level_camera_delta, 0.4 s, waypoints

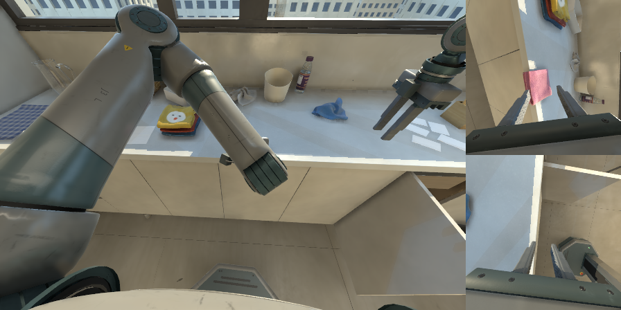R 488 323 397, 0 100 0, -10 0 -100, 40. L 71 413 386, 3 61 79, 3 -79 61, 71. Base. Head 6 48. Camera 526, 0 74 67, 100 0 0

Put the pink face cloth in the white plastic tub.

R500500500 L501524495504500500500 B500500500
